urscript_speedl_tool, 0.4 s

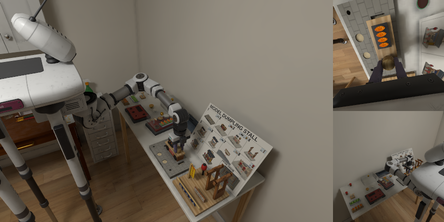R 76 774 765, 0 100 0, 87 0 50, 30. Base. Camera 862, 1 56 83, 100 -1 0

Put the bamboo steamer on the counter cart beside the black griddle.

speedl(in_tool([0.000, 0.000, -0.003, 0.00, 0.00, 0.00]), a=5)
rq_move(148)
set_base([0.000, 0.000, 0.000])
